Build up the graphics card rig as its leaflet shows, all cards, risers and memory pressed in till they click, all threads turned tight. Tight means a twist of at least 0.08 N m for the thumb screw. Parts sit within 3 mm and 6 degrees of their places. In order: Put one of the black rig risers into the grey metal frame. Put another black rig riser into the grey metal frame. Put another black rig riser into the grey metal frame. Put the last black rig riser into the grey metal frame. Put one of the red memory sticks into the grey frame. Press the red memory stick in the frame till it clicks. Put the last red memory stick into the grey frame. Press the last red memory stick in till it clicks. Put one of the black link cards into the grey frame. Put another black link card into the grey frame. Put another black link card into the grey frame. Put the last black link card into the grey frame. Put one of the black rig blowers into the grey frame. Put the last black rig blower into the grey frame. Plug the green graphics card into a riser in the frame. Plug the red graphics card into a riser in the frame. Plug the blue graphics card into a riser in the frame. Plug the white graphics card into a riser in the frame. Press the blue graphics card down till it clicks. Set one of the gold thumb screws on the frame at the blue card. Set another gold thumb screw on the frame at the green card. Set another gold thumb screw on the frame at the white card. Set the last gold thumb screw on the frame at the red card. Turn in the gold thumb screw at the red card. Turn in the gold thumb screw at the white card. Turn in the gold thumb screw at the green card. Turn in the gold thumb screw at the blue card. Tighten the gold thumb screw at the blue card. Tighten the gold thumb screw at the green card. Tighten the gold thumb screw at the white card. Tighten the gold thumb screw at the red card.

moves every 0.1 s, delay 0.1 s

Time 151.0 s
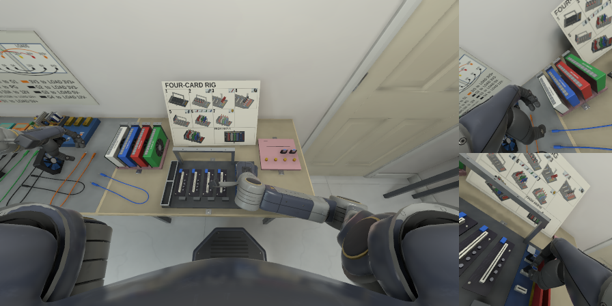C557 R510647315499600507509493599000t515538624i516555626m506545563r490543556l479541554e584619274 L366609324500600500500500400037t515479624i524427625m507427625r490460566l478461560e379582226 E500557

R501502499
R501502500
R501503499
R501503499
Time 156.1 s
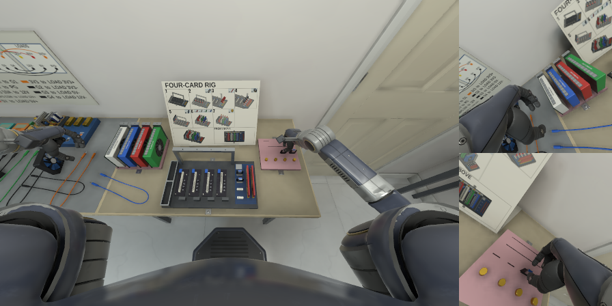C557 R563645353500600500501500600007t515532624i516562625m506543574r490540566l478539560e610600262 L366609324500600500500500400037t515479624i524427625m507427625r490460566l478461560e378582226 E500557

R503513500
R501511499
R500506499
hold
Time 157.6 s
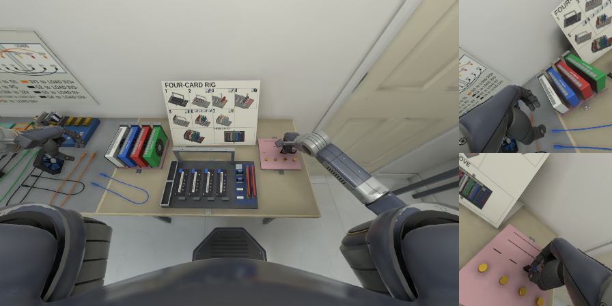C557 R564651353501600500501500600000t515536624i516557626m506543574r490540566l478539560e609602261 L366609324500600500500500400037t515479624i524427625m507427625r490460566l478461560e378582226 E500557

Rt501505498i501494498m500500499r500500499l501500499
Rt501510497i502489496m500500497r500500497l501501497
Rt501514495i502487494
R500497499i502488495m500500497r500500497l501500497
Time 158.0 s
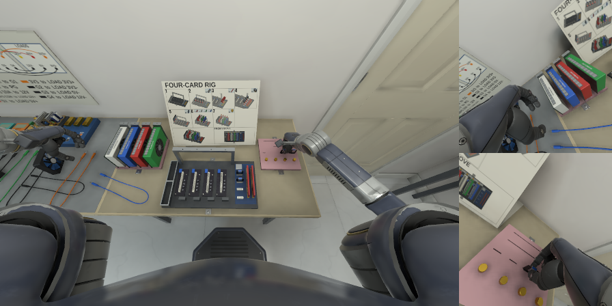C557 R564651353501600500501500600000t515537624i516555625m506543572r490540564l479539558e609602261 L366609324500600500500500400037t515479624i524427625m507427625r490460566l478461560e378582226 E500557

R500491499t501514495i502487495m500500497r500500497l500500498
R497484496m500500497l500500498
R492476492m500500497r500500497l500500498
R484477485t502513496m500500497r500500497l500501498
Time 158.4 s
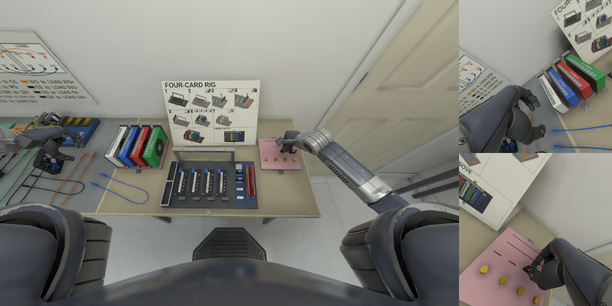C557 R563646352500600500501500600000t514538624i516555625m506544569r490540561l479540555e610601262 L366609324500600500500500400037t515479624i524427625m507427625r490460566l478461560e378582226 E500557

R473484476e498501502
R465490469m500500497r500501498l500501498e495506502
R461493465e491510504
R460494465m500500497r500501498l500501498
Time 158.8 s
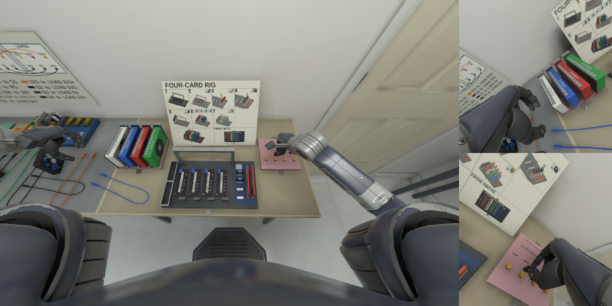C557 R552640343500600501501499600000t514538624i516555625m506544566r490540558l479540553e609602262 L366609324500600500500500400037t515479624i524427625m507427625r490460566l478461560e378582226 E500557

R460493465
R460494465
R460494465m500501499r499501499e478514520
R460495464499499500500e473514522
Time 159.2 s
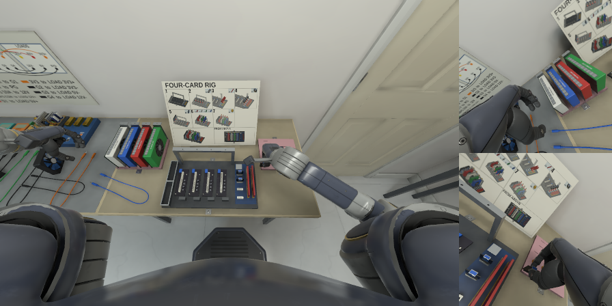C557 R534637327500600501501499600000t514538624i516555625m507544564r490541557l478541551e602608267 L366609324500600500500500400037t515479624i524427625m507427625r490460566l478461560e378582226 E500557

R461497464e467517521
R463503467r500502500e465517517
R468509471e469515510
R477516479e480510502
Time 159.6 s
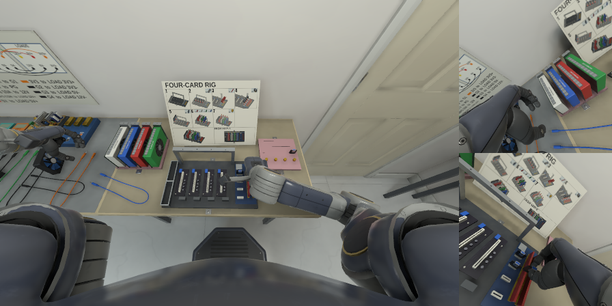C557 R515637311500600500501500600000t514538624i516555625m507545563r490543556l478541551e589615275 L366609324500600500500500400037t515479624i524427625m507427625r490460566l478461560e379582226 E500557

R488522488e495504497
R496519494e502500497
R500509498
hold
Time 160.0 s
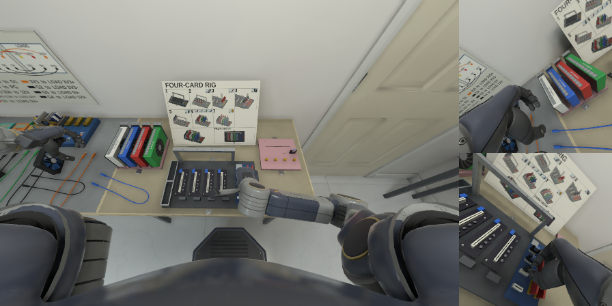C557 R510645306501600500501500600000t514538624i516555625m507545563r490543556l478541551e584618275 L366609324500600500500500400037t515479624i524427625m507427625r490460566l478461560e379582226 E500557

hold
hold
Rt503513495l501500502
hold
hold
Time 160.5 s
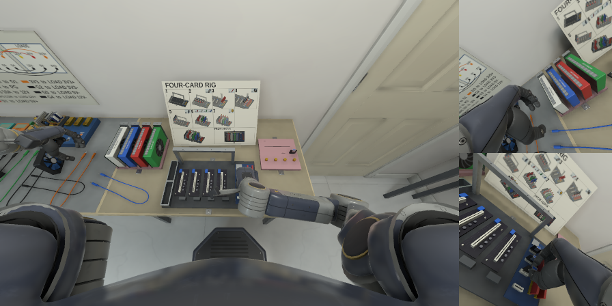C557 R510645306500600500501500600000t515538624i516555625m507545563r490543556l478541552e584618275 L366610324500600500500500400037t515479624i524427625m507427625r490460566l478461560e379582226 E500557

Rr500500499l501499502
hold
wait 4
R501503499503504501500
R501505498506507502500
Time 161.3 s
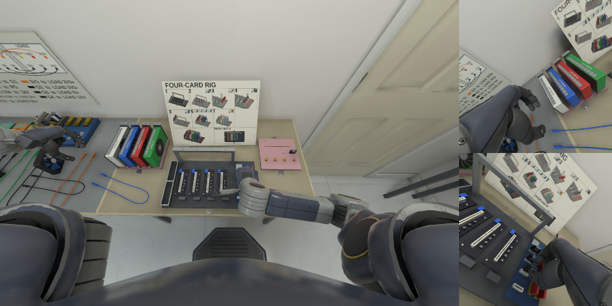C557 R510645306500600500501500600000t515538624i516555625m507545563r490543556l479540554e584617275 L366610324500600500500500400037t515479624i524427625m507427625r490460566l478461560e379582226 E500557

R501504498504505502500
hold
hold
hold
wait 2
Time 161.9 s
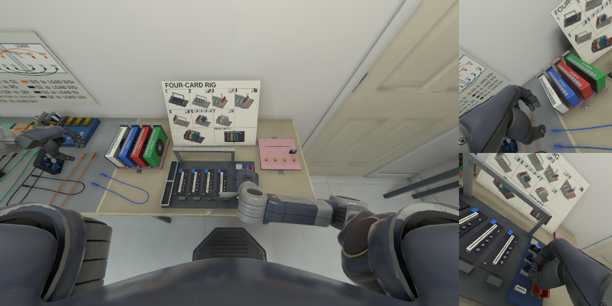C557 R510646306498600505507495600000t515538624i516555625m507545563r490543556l479540554e584618274 L366610324500600500500500400037t515479624i524427625m507427625r490460566l478461560e379582226 E500557

R502500499
hold
hold
hold
R501500499500501499500
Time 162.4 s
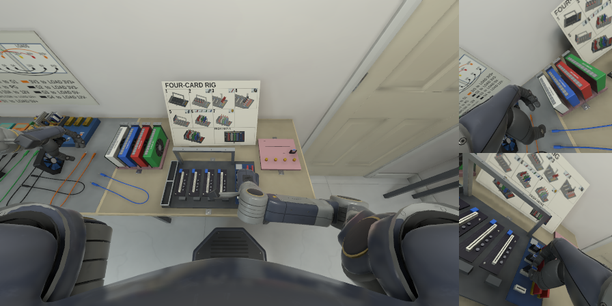C557 R510646306498600505507495600000t515538624i516555625m507545563r490543556l479540554e585618274 L366610324500600500500500400037t515479624i524427625m507427625r490460566l478461560e379582226 E500557

R501501499
R501502499
hold
R501501499
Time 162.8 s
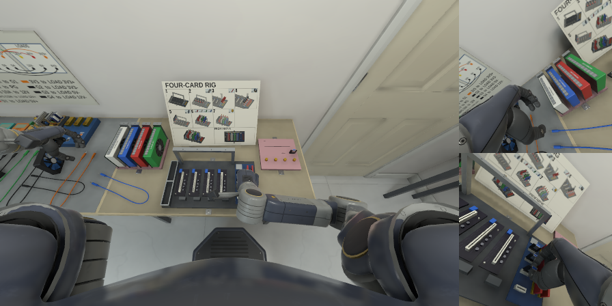C557 R510647306500600505508495600000t515538624i516555625m507545563r490543556l479540554e584618274 L366610324500600500500500400037t515479624i524427625m507427625r490460566l478461560e379582226 E500557

R501502499
R501503499
hold
R501502499500501500500
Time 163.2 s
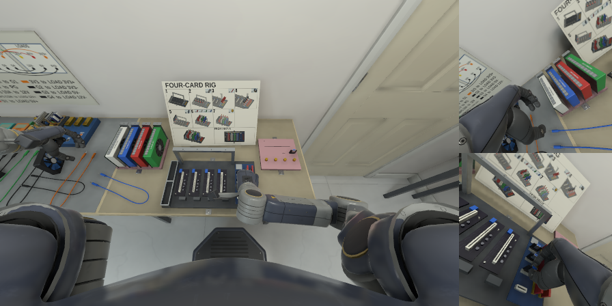C557 R510648306499600505508495600000t515538624i516555625m507545563r490543556l479540554e585618274 L366610324500600500500500400037t515479624i524427625m507427625r490460566l478461560e379582226 E500557

hold
hold
hold
R501505499
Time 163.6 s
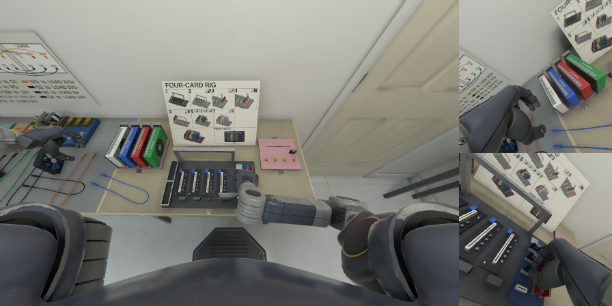C557 R510648306499600505509495599000t515538624i516555625m507545563r490543556l479540554e584618274 L366610324500600500500500400037t515479624i524427625m507427625r490460566l478461560e379582226 E500557

R501508499
R501508499
hold
hold
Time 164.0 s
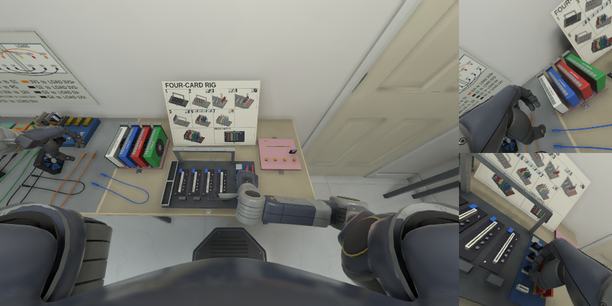C557 R510649307499600505509495599000t515539623i516555625m507545563r490543556l479540554e585618274 L366610324500600500500500400037t515479624i524427625m507427625r490460566l478461560e379582226 E500557

hold
R501502499
R501500499
R501500499
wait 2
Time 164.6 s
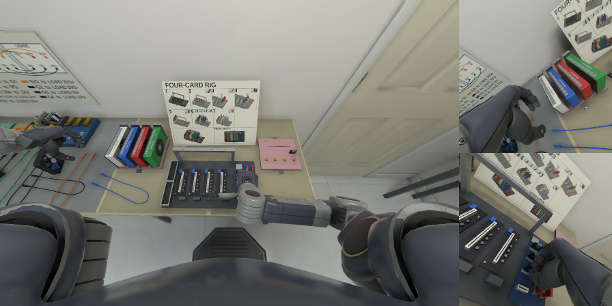C557 R510649306499600505509495599000t515538623i516555625m507545563r490543556l479540554e585618274 L366610324500600500500500400037t515479624i524427625m507427625r490460566l478461560e379582226 E500557

R501500499t501507498i501493498l500499501
R501499499t499500500i500499500l500500501
Rt500498500i500501500l500501500
R502497499t500497500i500502500l500501500
R503489500t501497500i500504500
R506480503t500497500
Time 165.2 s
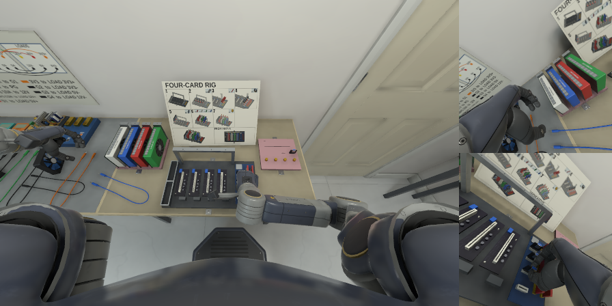C557 R510648306499600505509495599000t515536624i516557626m507545563r490543556l478541554e585618274 L366610324500600500500500400037t515479624i524427625m507427625r490460566l478461560e379582226 E500557

R516479510500499500500i499503500l501500500
R528482518i499502500m500501503r500499502l500500501
R537488525499499500500t500499500m500500505r500498506l500500502
R542494529t500498501i500502500m500499508r500498504
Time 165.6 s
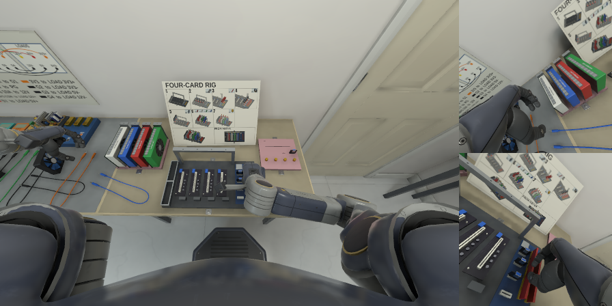C557 R517640311500600505508495600005t515533624i515560626m507545563r490543556l478541554e590615274 L366610324500600500500500400037t515479624i524427625m507427625r490460566l478461560e379582226 E500557

R545496531499498500500m500499505r500498506
R545497531r500499505l500500502e535473481
R544497530500499500500m500500502r500499505e529474482
R544496530500499500500r500500502
